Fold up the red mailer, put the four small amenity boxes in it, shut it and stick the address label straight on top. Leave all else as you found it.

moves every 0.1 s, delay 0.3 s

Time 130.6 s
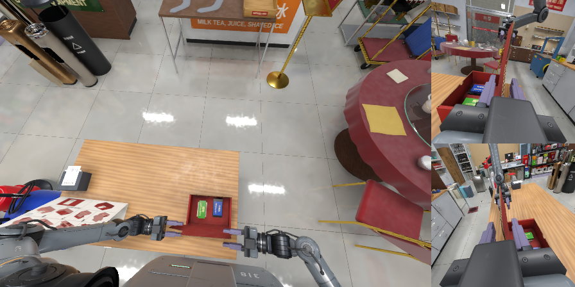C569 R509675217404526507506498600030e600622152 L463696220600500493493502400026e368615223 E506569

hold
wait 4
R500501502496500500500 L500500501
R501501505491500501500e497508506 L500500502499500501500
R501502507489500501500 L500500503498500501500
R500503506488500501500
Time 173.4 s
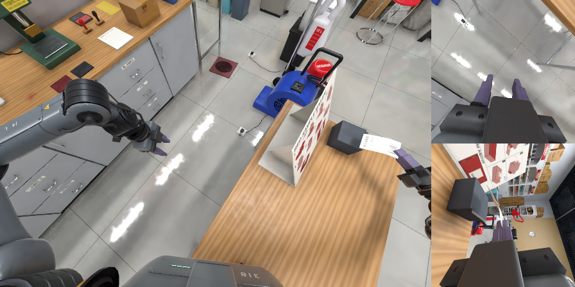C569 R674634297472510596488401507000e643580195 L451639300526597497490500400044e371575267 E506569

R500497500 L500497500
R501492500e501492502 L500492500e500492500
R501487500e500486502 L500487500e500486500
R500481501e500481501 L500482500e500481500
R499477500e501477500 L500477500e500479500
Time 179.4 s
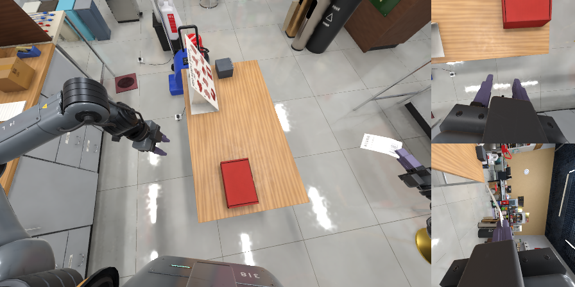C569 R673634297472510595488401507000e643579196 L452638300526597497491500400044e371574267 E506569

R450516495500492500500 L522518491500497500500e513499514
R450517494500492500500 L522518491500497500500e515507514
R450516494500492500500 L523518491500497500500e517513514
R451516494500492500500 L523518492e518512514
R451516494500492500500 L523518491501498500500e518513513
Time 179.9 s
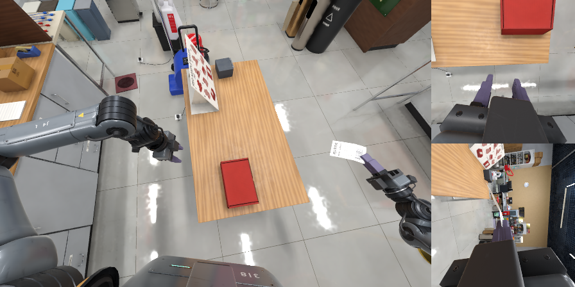C569 R645643294459510590487401505000e644575196 L465648295525597499496500400044e377572274 E506569

R450517494500492500500 L523518491501497500500e520513513
R450517493500492500500 L523518491500497500500
R451516494500492500500 L522518491500497500500
R452516494499492500500 L522518491500497500500
R451516494499493500500 L523518491500497500500
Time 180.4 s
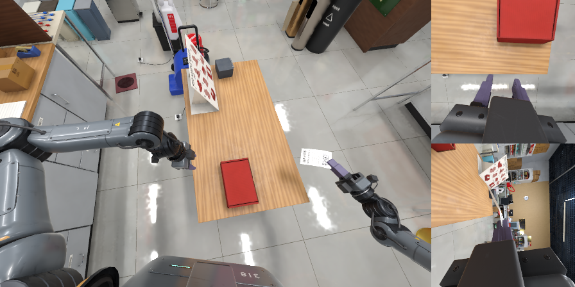C569 R617652291446510583487401503000e643578195 L478659290525597500501500400044e388579282 E506569

R451516494500493500500 L523518491500498500500
R451517493500492500500 L522518491500498500500
R451516493500492500500 L522518491500497500500
R451516494500492499500 L523518492500497500500
R452517494499492499500 L523518491500497500500
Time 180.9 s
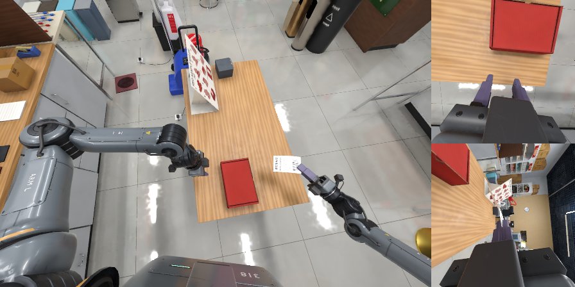C569 R590662287435510575487401501000e642587193 L490669285525597501506500400044e400587287 E506569

R452516494499493500500 L523518491500497500500
R451516493500493500500 L522518491500497500500
R452517493500492500500 L522518491501498500500
R458520495499493500500 L523518491501498500500e525511501
R466524496499494499500 L521517492500497500500
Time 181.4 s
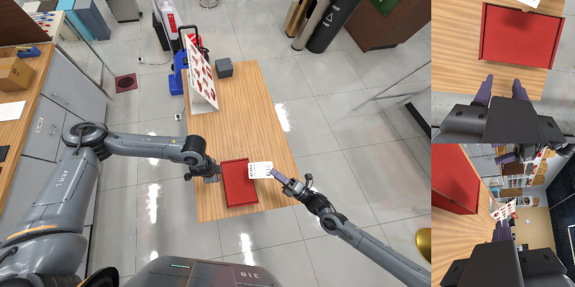C569 R565670284425510566486401499000e637601193 L502678281524597502511499401044e414596290 E506569

R479527497500496499500 L512510495
R491528498500498500500 L503503498
R498528499
R502525501 L500499500
R503515500
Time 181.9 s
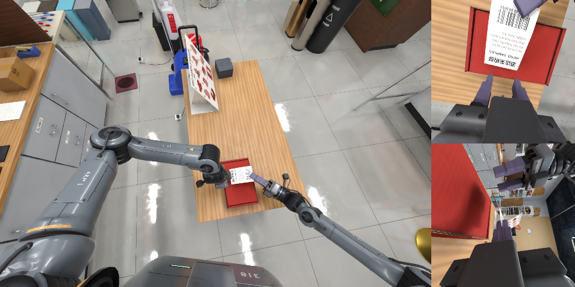C569 R544684281418510556486401497000e629615197 L513687276524597504516500401044e426603290 E506569

R502505500
hold
hold
hold
hold
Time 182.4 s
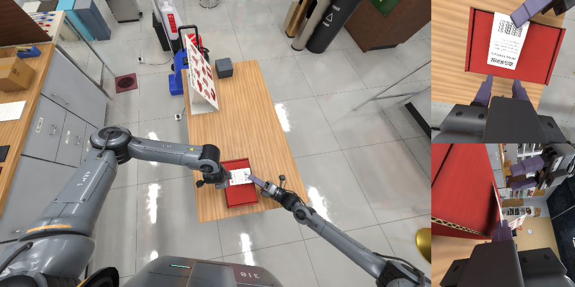C569 R544693281418510556486401498000e624622199 L513687276524597504516500401044e426603290 E506569

R500500501
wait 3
R500500497500498500500 L513508502
R500500495500496500500 L525516505
L527519505
R500500499500499500500 L522517504
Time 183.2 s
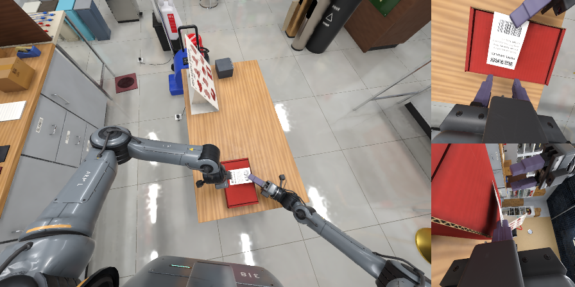C569 R544693281418510556486401498000e624622199 L513687276524597504516500401044e426603290 E506569

L511515502
L504512501
L500507500
hold
hold
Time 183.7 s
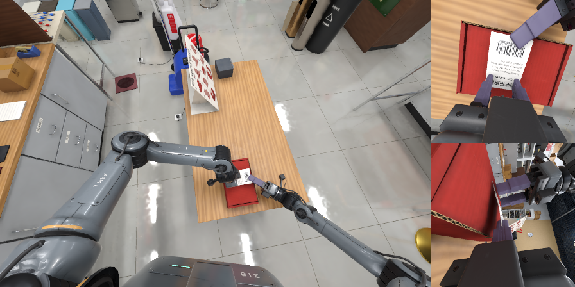C569 R544692280416510553487401497000e625621200 L524696278524597504516500401044e437608288 E506569

R502499500500500500514
hold
hold
hold
hold
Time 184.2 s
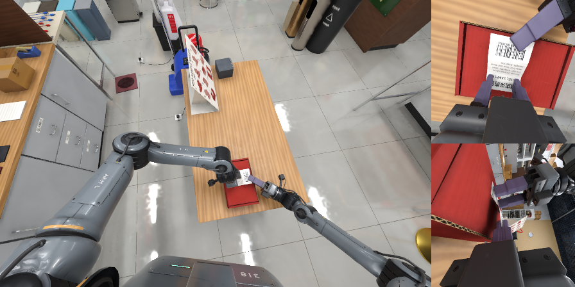C569 R543693280416510553486401498000e625621200 L525697278524597504516500401044e437608288 E506569

hold
R506500501
R517500502
R525500504
R527500504
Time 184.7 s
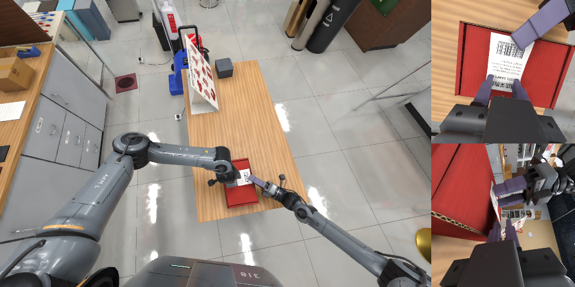C569 R544692280416510553486401497014e625621200 L525697278524597504516500401044e437608288 E506569

R522505505500499497500
R515514507500497492500
R507520508501496489500
R501524508501495487500
R494522506500495488500
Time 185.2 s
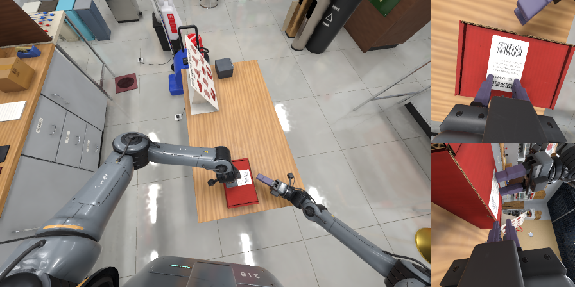C569 R556693282416512552485401497014e627618201 L525697278524597504516500401044e437608288 E506569

R489516504500496491500
R489510500500498494500 L502503500
R494504499 L507503501
L513503502
L519503502
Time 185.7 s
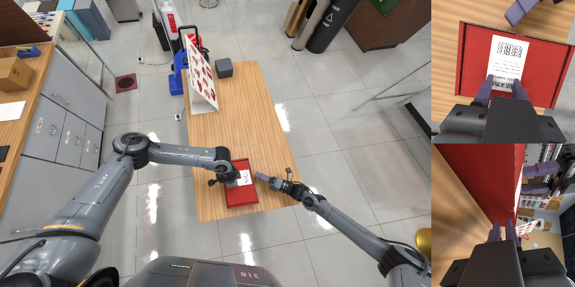C569 R555704286415529545465406494014e626619209 L525697278524597504516500401044e437608288 E506569

L519503502
L518503502
L519503502e517499499
L518503502
L519504503
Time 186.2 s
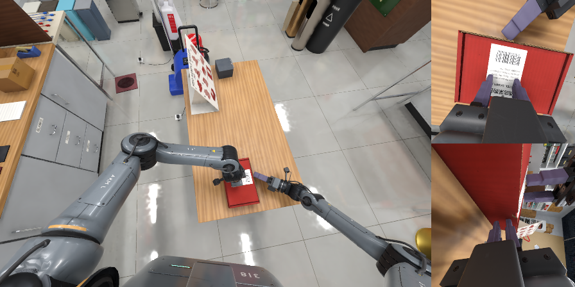C569 R555705286416531545463407494014e626619209 L531698279523597504516500401044e444609287 E506569

L500500500500500500500
L499500500
hold
hold
hold
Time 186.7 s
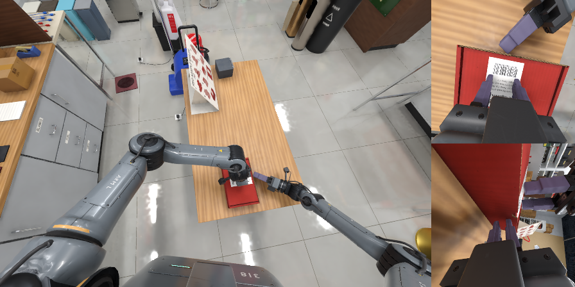C569 R554705286416531545463407494014e626619209 L536697280523597504516500401044e450608287 E506569

L500501500
L501502499500500499500
L506503500
L511503501
L515503501
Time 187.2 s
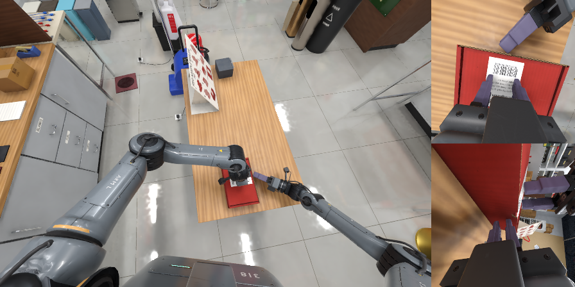C569 R554705286416531545463407494014e626619209 L536698280523597504516500401044e449608287 E506569

L515503501
L515503501
L514503501
L515503502
L514503502
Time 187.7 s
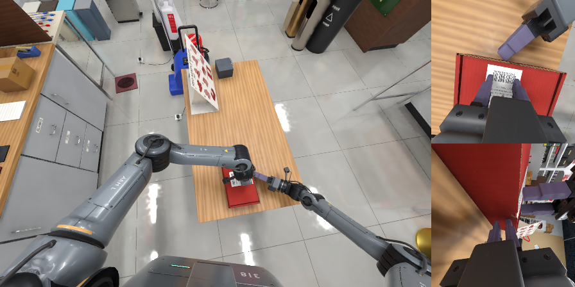C569 R554705286416531545463407494014e626619209 L541698281523597504516500401044e454608286 E506569

L514503501
L513502501500500499486
L508495501
L499489500500500499469
R500500500 L482490498
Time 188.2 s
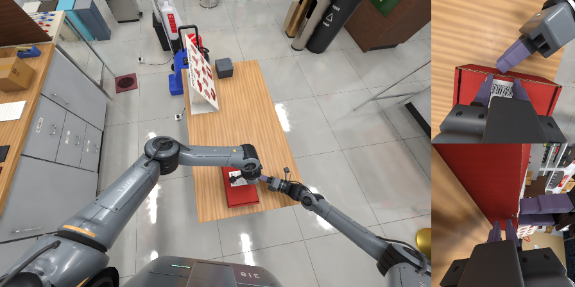C569 R554705286416531545463407494014e626619209 L549698282523597504516500401044e461608284 E506569

L468496495e469498510
L461499494
L461499494
L462499494
L465501494
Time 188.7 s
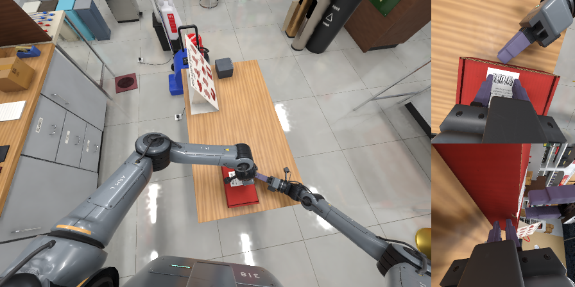C569 R554705286416531545463407494014e626619209 L540694280524597504516500401044e455607286 E506569

L479508497
L495513499
L506509501
L511503502
L513503502
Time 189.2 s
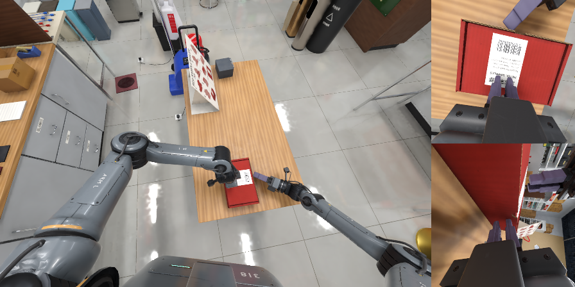C569 R554705286416531545463407494014e626619209 L524696278524597504516500401013e437608288 E506569

L516503501
L516503501e515499500
L515503501
L515503502
L515503502
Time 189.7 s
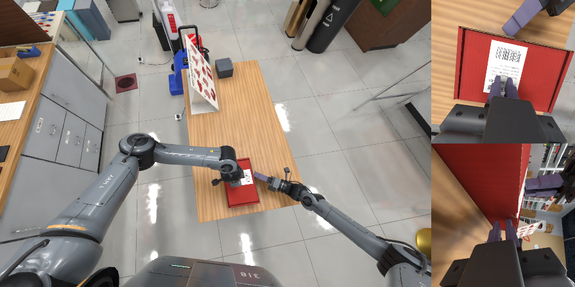C569 R555705286416531545463407494014e626619209 L530697279524597504516500401013e442609287 E506569

L515503502
L515503501
L516503501
L514503501
L514503502
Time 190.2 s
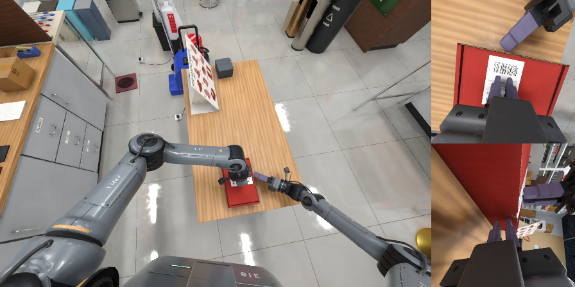C569 R554705286416531545463407494014e626619209 L536697280523597504516500401013e449608287 E506569

L514503502
L515503502
L515503502
L515503502
L514503502
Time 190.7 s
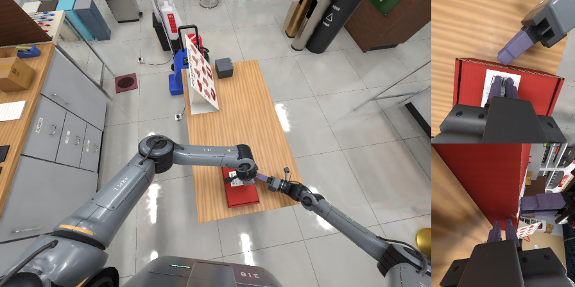C569 R554705286416531545463407494014e626618209 L544698281523597504516500401013e456608285 E506569

L509503501
hold
hold
hold
R517494502500500500540 L493482498500500500540
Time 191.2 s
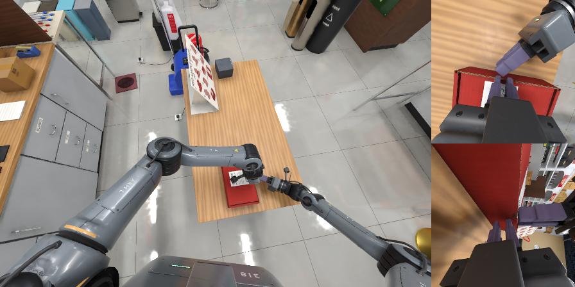C569 R554705286416531545463407494014e626619209 L550698282523597504516500401013e463608283 E506569

R533486504500500500540 L484464495500500500540e481484515
R537477503500500500540 L471464494500500499540
R532471500500500500540 L458473490500500500540
R527470497500500500540 L451478487500500501540
R528469497500500500540 L452478487500500500540e457484511
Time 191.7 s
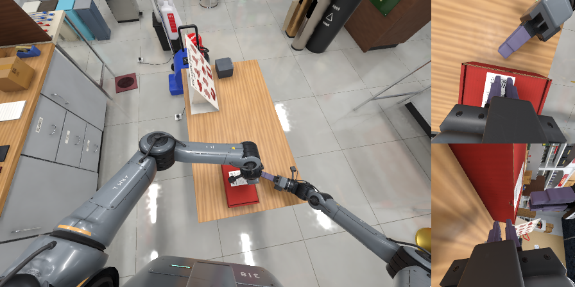C569 R563700287416531545463407494014e629615208 L545688280524597504516500401013e459605286 E506569

R528468497500500500540 L452478488500500500540e459476512
R525470498500500500540 L451478488500500501540e461473510
R515482498 L451478487499500501530e461471507
L454479488e461475503
L470487492
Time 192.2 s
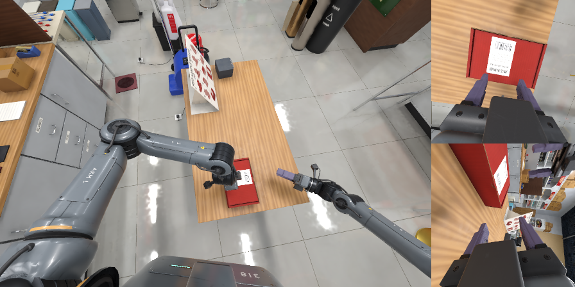C569 R580683285416531545462408494076e638599203 L519675274524597504516500401072e436598293 E506569

hold
hold
hold
hold
hold
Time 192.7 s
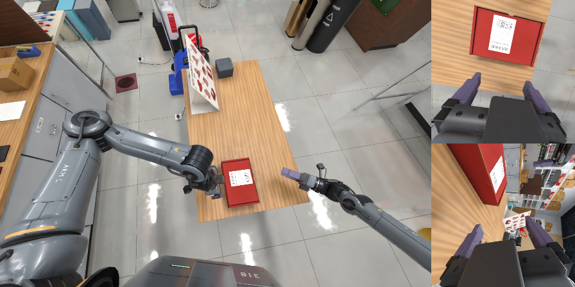C569 R582680285416531545463407494094e640594202 L504668269524597504516500401094e420588294 E506569

hold
R500500499
hold
R500501500
hold
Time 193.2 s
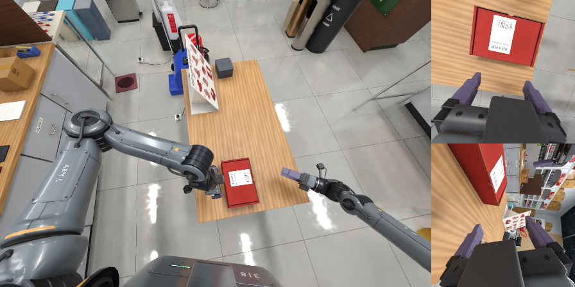C569 R582680285416531545463407494094e640594202 L504668269524597504516500401094e421588294 E506569

hold
hold
hold
hold
hold
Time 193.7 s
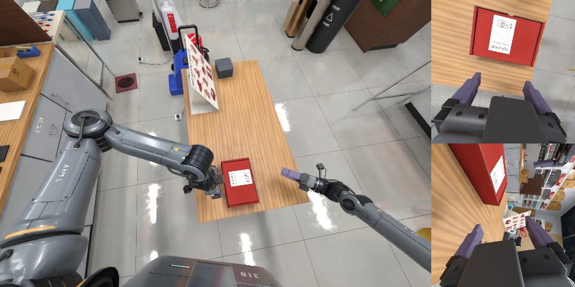C569 R582680285416531545463407494094e640595202 L504668269524597504516500401094e421588294 E506569

hold
hold
hold
hold
hold
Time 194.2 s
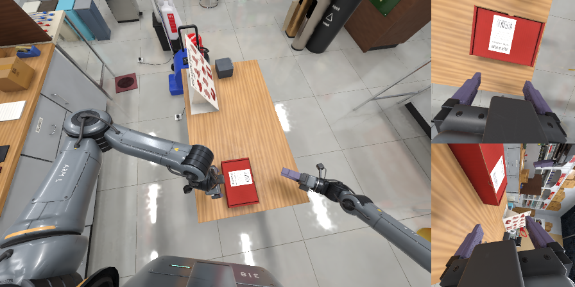C569 R582680285416531545463407494094e640595202 L504668269524597504516500401094e421588294 E506569

done
